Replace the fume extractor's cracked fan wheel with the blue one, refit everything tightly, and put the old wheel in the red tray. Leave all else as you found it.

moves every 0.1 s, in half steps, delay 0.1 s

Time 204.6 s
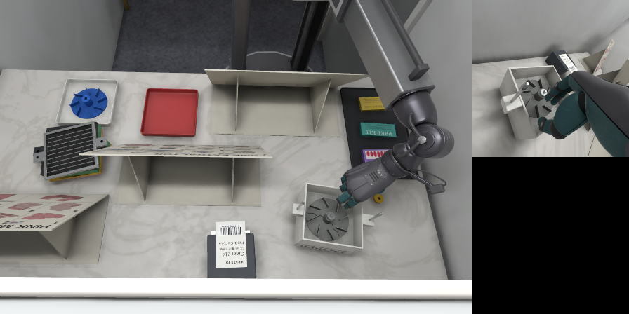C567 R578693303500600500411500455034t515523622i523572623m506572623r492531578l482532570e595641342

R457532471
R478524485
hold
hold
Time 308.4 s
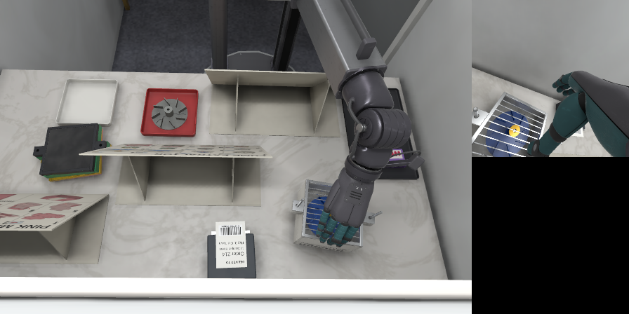C567 R560668289503600505469505405093t515485619i521608616m504610620r487611617l472606596e561620338

R398464511500498500500
R398464513500498498500
R400466513500498498500
R400464511
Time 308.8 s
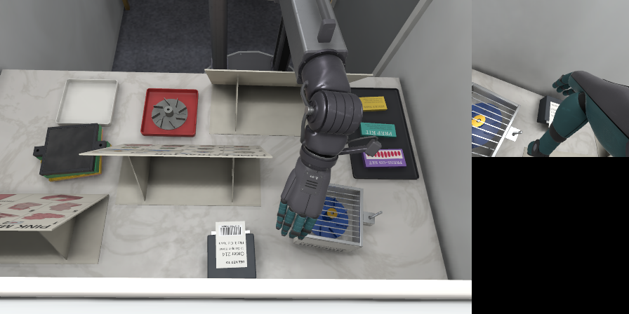C567 R538661291504600504471505404093t515485619i521608616m504610620r487611617l472606596e542613341

R400466511500498500500
R398468513500498498500
R397470515500498498500
R395474515
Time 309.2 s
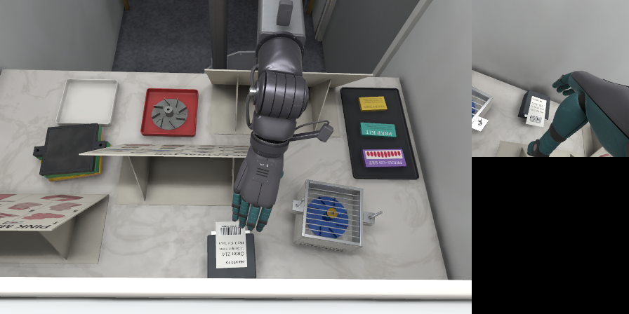C567 R517653294506600504473505404093t515485619i521608616m504610620r487611617l472606596e522607344

R395480517500498500500
R397482519500498498500
R397486521500498498500
R395490523
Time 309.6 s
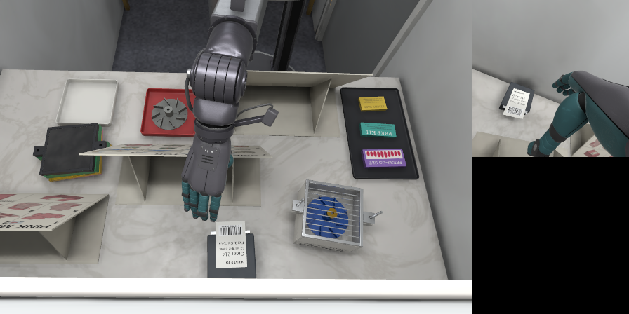C567 R494649298507600504474506404093t515485619i521608616m504610620r487611617l472606596e502603347

R395494525500498500500
R397498527500498498500
R397502527500498498500
R397506527
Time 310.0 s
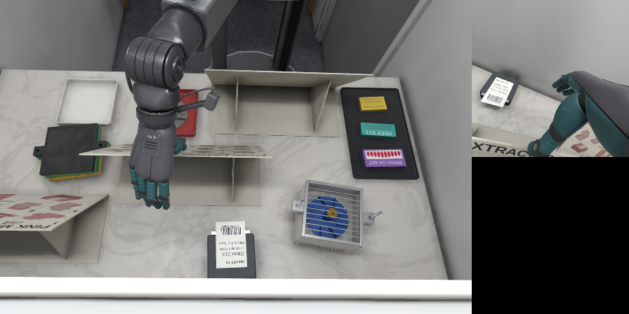C567 R471648304508600504476506403093t515485619i521608616m504610620r487611617l472606596e481601352

R397510529500498500500
R399510531500498498500
R399512531500498498500
R399514531
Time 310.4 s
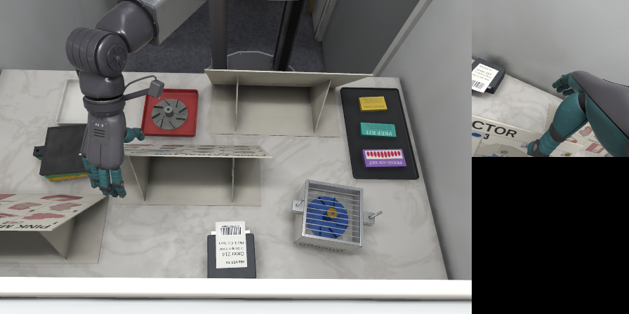C567 R449650310509600504478506403093t515485619i521608616m504610620r487611617l472606596e461603357

R401520533500498500500
R405526535500496498500
R409534537
R415542539500498498500
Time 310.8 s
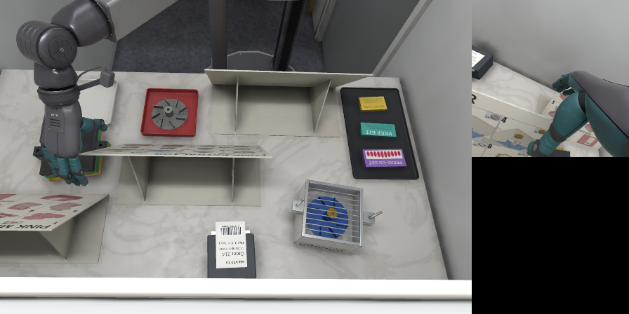C567 R428655318510599504480506402093t515485619i521608616m504610620r487611617l472606596e441607363

R425556542498496498500
R435568544498496498500
R449578544500498498500
R465586543500498498500
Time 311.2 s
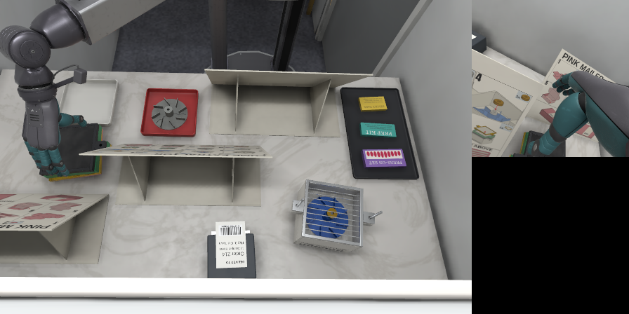C567 R412668327512599503482505402093t515485619i521608616m504610620r487611617l472606596e425617371

R475592541500496498500
R479594541500496498500
R483594535500496498500
R485592532500498498500
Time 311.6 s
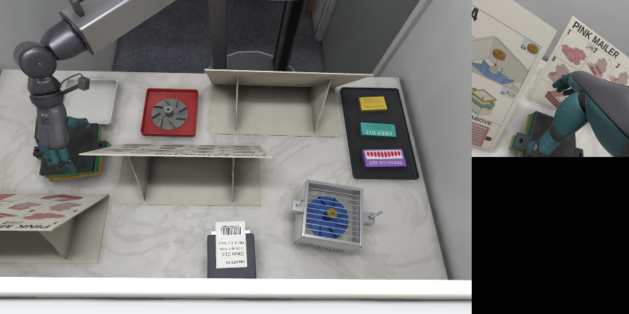C567 R406688336514599503485505401093t515485619i521608616m504610620r487611617l472606596e418634380

R491580520
R496564510
R500538502
hold
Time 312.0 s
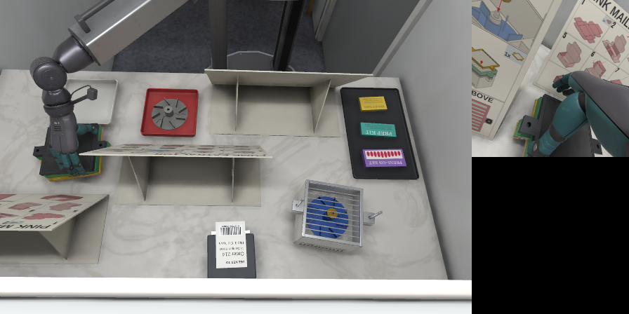C567 R404704340515599503486505401093t515485619i521608616m504610620r487611617l472606596e415650384

hold
hold
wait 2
R504500498
hold
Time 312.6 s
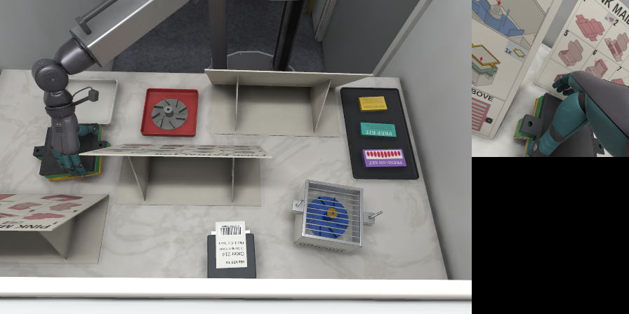C567 R404705340515599503486505401093t515485619i521608616m504610620r487611617l472606596e415651384

hold
hold
R498510494500502502500
R496522490500506504500
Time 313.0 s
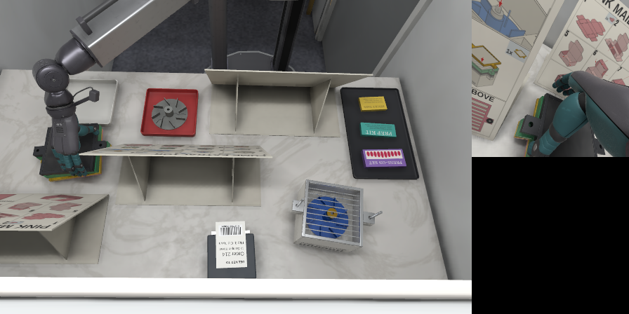C567 R405705340515599503486505401093t515485619i521608616m504610620r487611617l472606596e415651384

R498526492
R500520496
R502512498
hold
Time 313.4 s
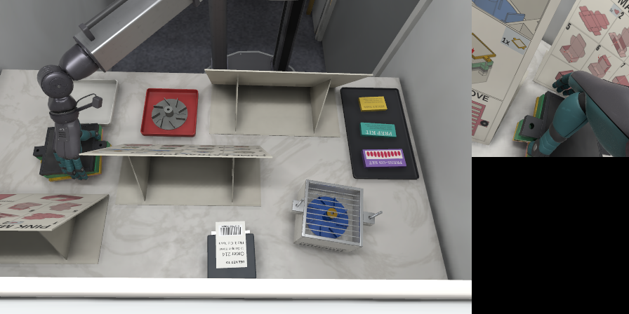C567 R404709339513599503483505402093t515485619i521608616m504610620r487611617l472606596e416655383

hold
hold
Rt500503502i500497502m500496502r500494503l500494504
Rt500507502i500494503m500492502r500490503l500492505
Rt500510503i500491504m500489502r500488502l500490506
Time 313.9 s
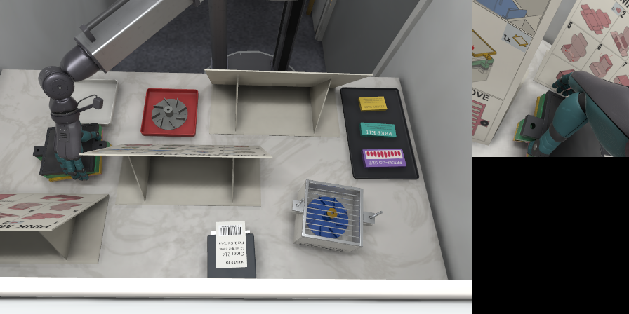C567 R404710339513599503483505402093t515486620i521607617m504608621r487608618l472603597e416656383

Rt500511502i500490504m500489501r500489500l500497502
Rt500499500i500492503m500494501r500501500l500497501
Rt500497499i500501500m500499500r500499500l500499500
Rt500522502i500495501m500494501r501495501l500499500
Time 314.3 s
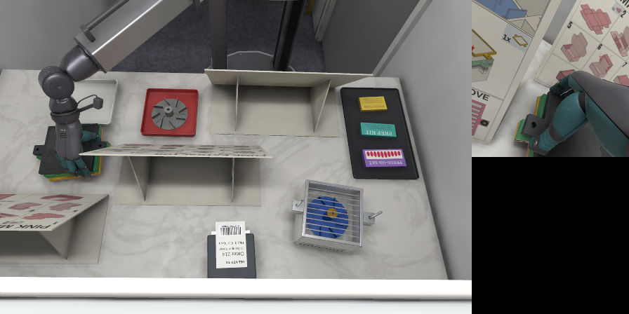C567 R404710339513599503483505402091t515491621i521596621m504598623r487602619l472596601e416656383

Rt502553497i499479502m500483499r501493502
Rt504570486i499466501m500477498r501490502l500498501
Rt504566486m500476498r501487502
R502498498500498502500t503561486m500473497r501490502l500496502
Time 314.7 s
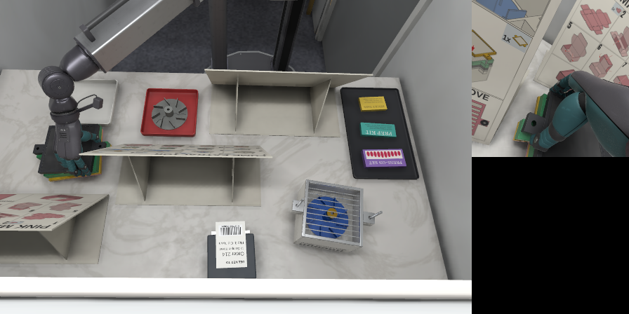C567 R404710339513599503483505402085t516496623i521595622m504597623r487601620l472595602e416656383

R506496498498494506500t502555489i500473501m501475497l500495502
R506490498498494510500t501554490m501476498
R504486498500496510500t500555490
R502482498t499557488i499472501m501475497
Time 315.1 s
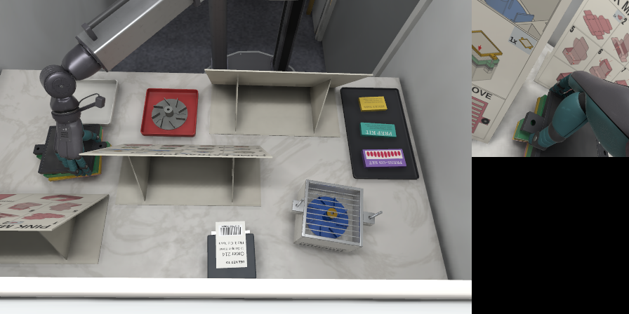C567 R404709339509600503487504401085t518496623i521594622m504597623r487600620l472590604e418655383

R502476498t500561485i499469500m501474497
R502476500498500502500t500563484i499468500m501473497
R502486500
Rt499562484
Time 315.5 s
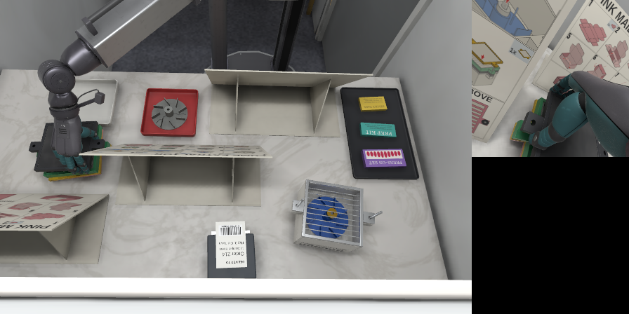C567 R405704339507600502487503401085t518496623i521594622m504597623r487600620l472589604e419651383

hold
Rt499563483i500467500r501490502
R502482498
R502450498m501472497
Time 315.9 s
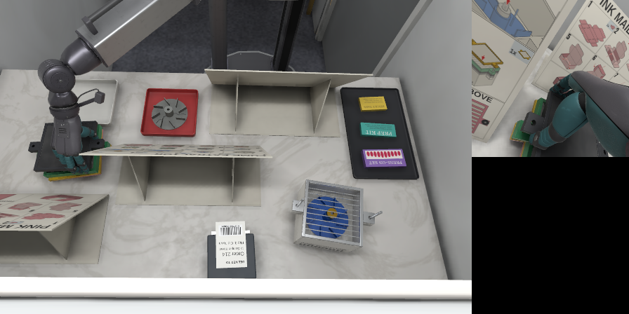C567 R405704339507600502487503401084t517496623i521594622m504597623r487600620l472589604e419651384

R504422500502502500500
R508402502t500564483
R514398504502504502500
R522396505500506502500
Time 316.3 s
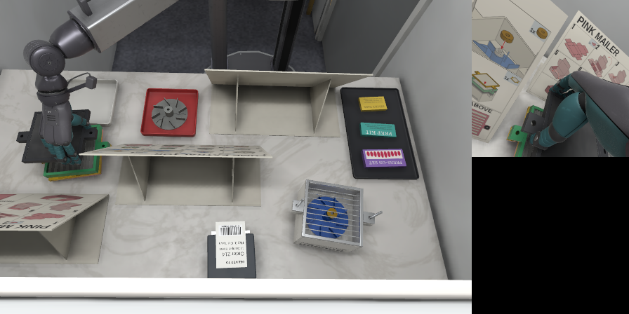C567 R406686339507600502486503401084t516496623i521594622m504597623r487601620l472589604e420638384

R530398509500508502500
R540402513502510502500
R552410512502510502500
R564418510502512502500
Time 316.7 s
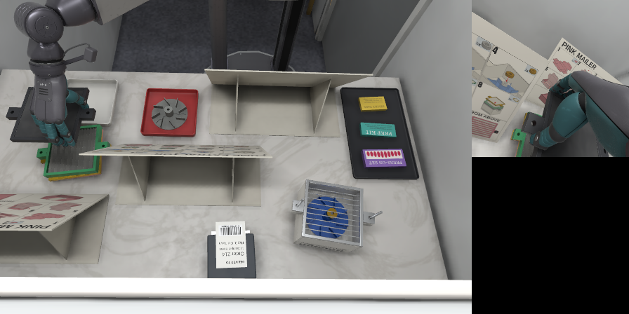C567 R413665342506600502479503402084t516496623i521594622m504597623r487601620l472589604e428619386

R576430503502512504500
R588444493502510502500
R595456483502508502500
R597466475
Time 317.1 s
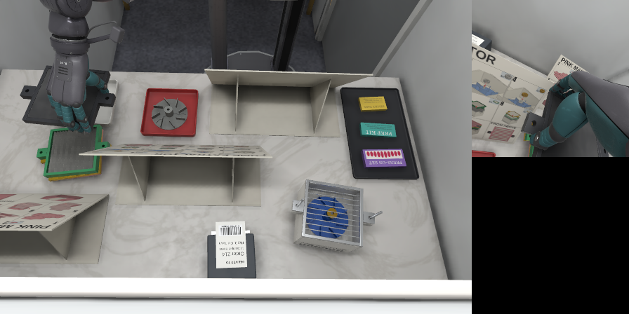C567 R430651342504600502471504404084t515496623i521594622m504597623r488601620l472589604e445606388

R599476469502502500500
R599482465502502500500
R597486463
R597490461
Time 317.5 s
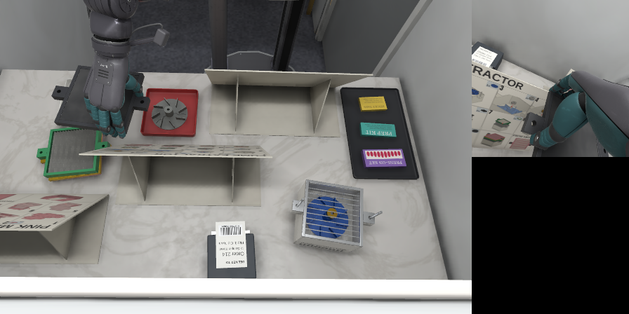C567 R451646335503600503468504405084t515496623i521594622m504597623r488601620l472589604e465601383

R597492459
R599492459500500502500
R597492459
R599492459
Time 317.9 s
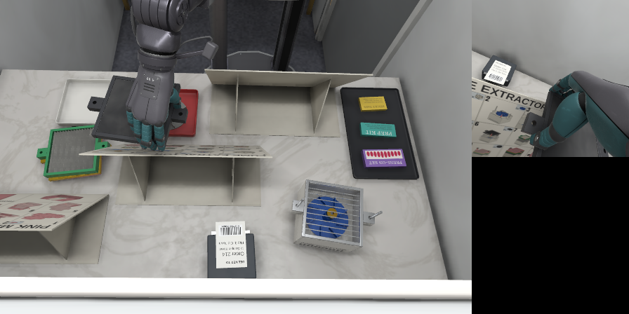C567 R473644327502600503468504405084t515496623i521594622m504597623r488601620l472589604e483599376

R597492459
R595492461
R597494461
R597494461502500500500
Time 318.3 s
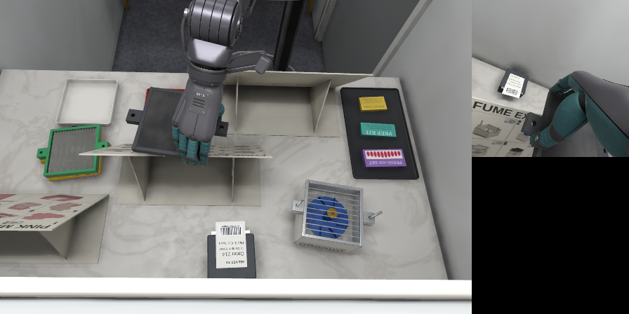C567 R494642318502600503468504405084t515496623i521594622m504597623r488601620l472589604e501598369

R597492461
R595492461
R595492461
R595492459
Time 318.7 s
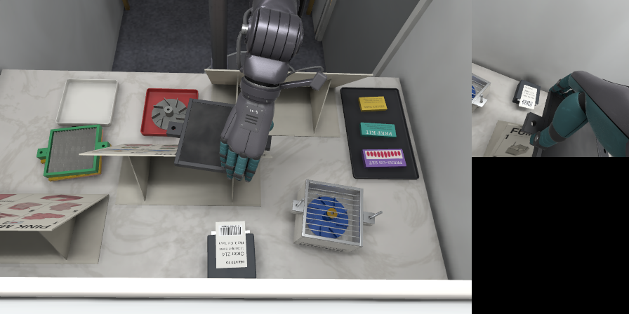C567 R516641310502600504468505405084t515496623i521594622m504597623r488601620l472589604e519596361

R597494459500498502500
R597496461
R595500463
R595504461500500500500
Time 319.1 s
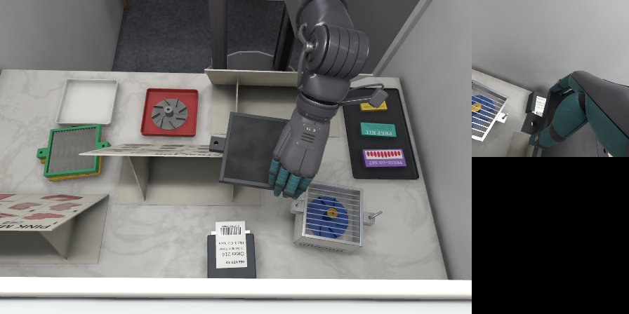C567 R537640302501600505469505405084t515496623i521594622m504597623r488601620l472589604e538595352

R597512461
R593522463
R591534467502500502500
R585544469
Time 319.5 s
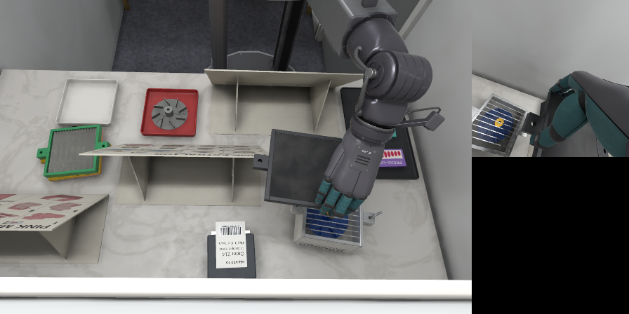C567 R558644294501600505469505405084t515496623i521594622m504597623r488601620l472589604e556597344

R579558473500500502500t500563483i499466500m501471497
R569572476500500502500
R563578480
R559580482502500502500t501564482i499465500m500470497
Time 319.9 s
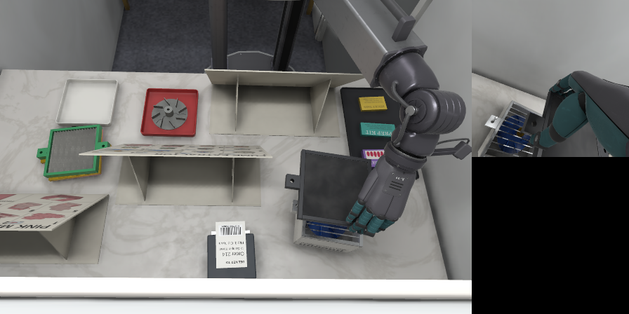C567 R575658288499600506468505405084t515496623i521594622m505597623r488601620l472589604e573608337

R547574486t502565481i499464499r500488502
R530566491
R516546497
R504520498
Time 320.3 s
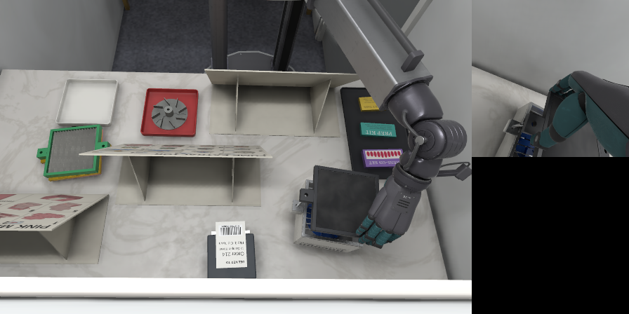C567 R584673286498600507468506405084t515496623i521594622m504596623r487600620l472589604e582622334

hold
hold
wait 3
R494498500
hold
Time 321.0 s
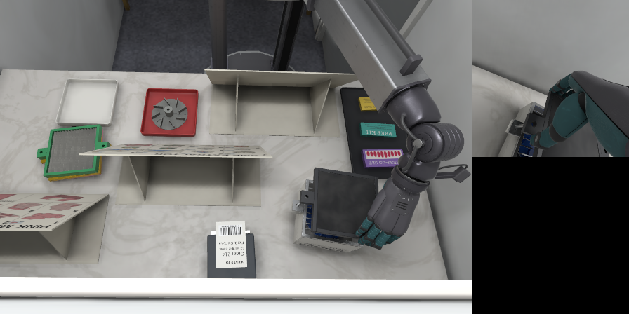C567 R585675285498600506468505405084t515496623i521594622m504596623r487600620l472589604e583624334

hold
hold
R498506500500502502500
R498514500500506502500
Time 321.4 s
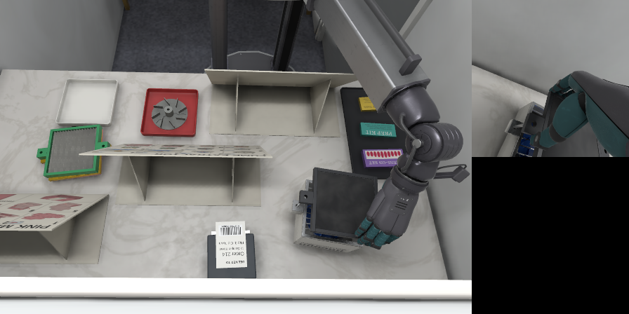C567 R584675285498600506468505405084t515496623i521594622m504596623r487600620l472589604e583624334

R498514500
R498510500
R498506500
R498506498
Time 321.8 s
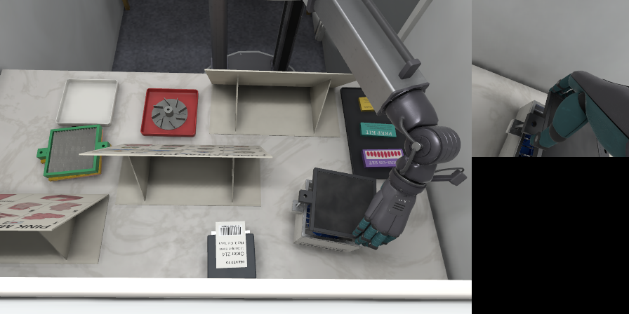C567 R584678285498600506466505406084t515496623i521594622m504596623r487600620l472589604e583627334

R498506498498500498500
R496504500498500494500
R496502502500500494500
R496502500500500494500
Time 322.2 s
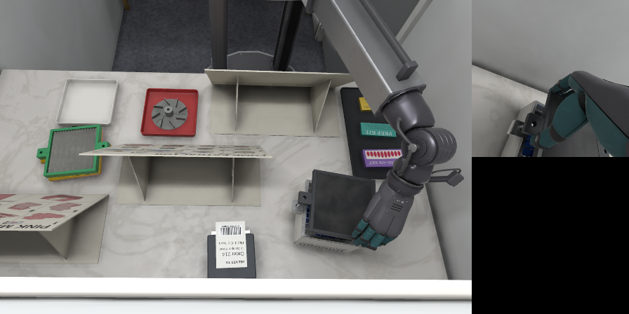C567 R584679285500600505466505406084t515496623i521594622m504596623r487600620l472589604e583628334

hold
hold
R498498500
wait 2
R498504500
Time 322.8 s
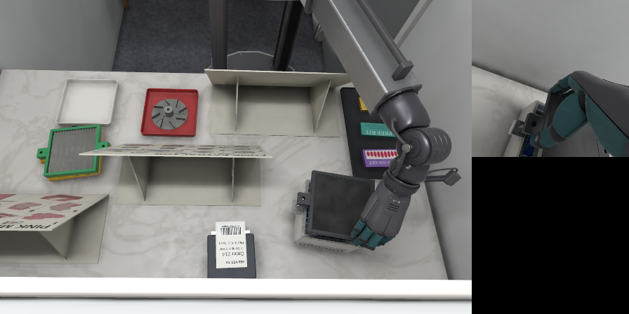C567 R584680285502600505466506406084t515496623i521594622m504596623r487600620l472589604e581628334

R498508498500498500500
R500508498
R502504498
R502502500
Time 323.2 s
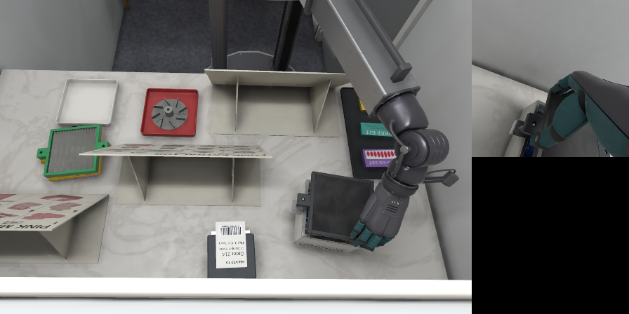C567 R585681285503600505467506406084t515496623i521594622m504596623r487600620l472589604e581630334

R498500504500502500500
R496500506
R492500504
R492500498500498500500
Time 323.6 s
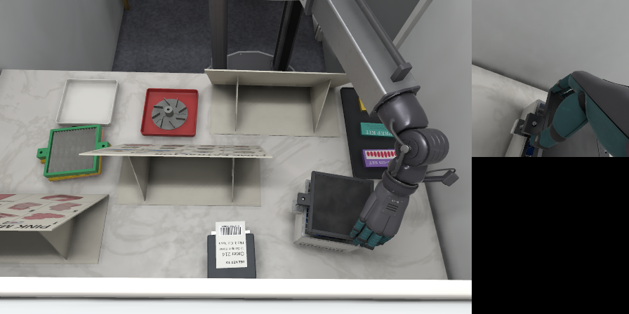C567 R585682286503600505466505406084t515496623i521594622m504596623r487600620l472589604e582630335

R496500494
R498504496
R500508500
R500506502
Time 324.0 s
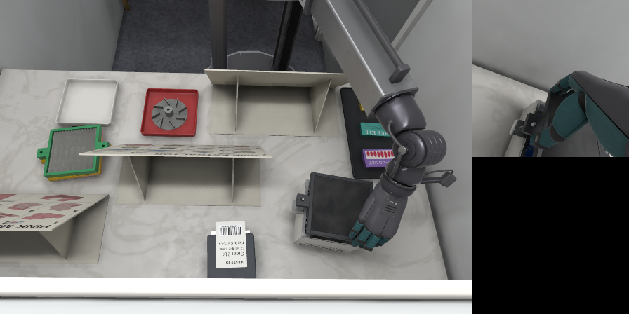C567 R584683285503600505466505406084t515496623i521594622m504596623r487600620l472589604e581631334

hold
hold
hold
R498510500
R498524500498500502500
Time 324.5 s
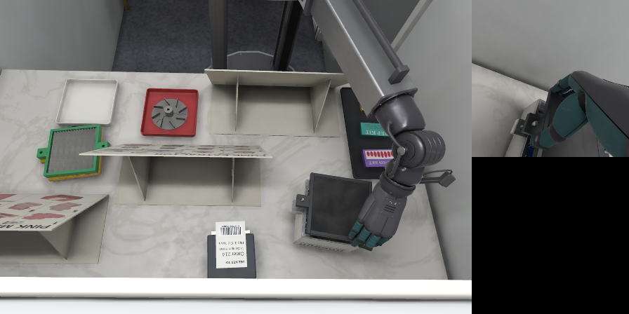C567 R584683285503600505467505406084t515496623i521594622m504596623r487600620l472589604e581632335

R498530498
R498532500
R498530500500498498500
R498524500
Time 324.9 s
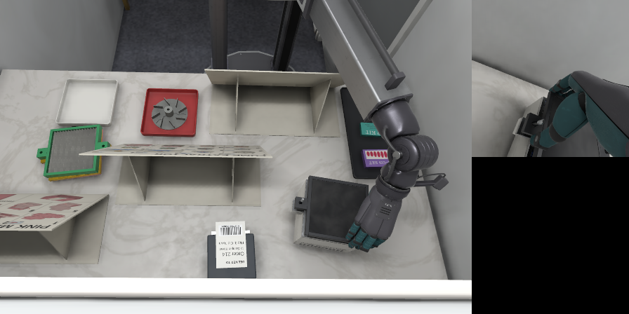C567 R584689285502600504467504406084t515496623i521594622m504596623r487600620l472589604e581637335

R498514500
R498504500500500500500
hold
Rt503565481m502470496
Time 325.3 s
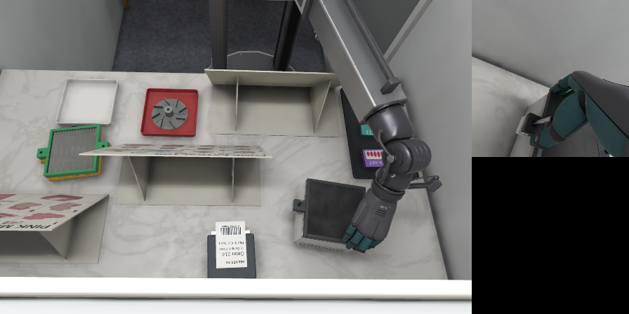C567 R585693285503600503467504406084t515496623i521594622m504596623r487600620l472589604e581640335

R498500498t501552491i500474501m502477498r500491502l500499501
Rt499518501i500491501m500492500r500497501l500500501
R498500500t499500500i499500500m499500500r500501500
Rt499499500i500501500m499501500l500502499
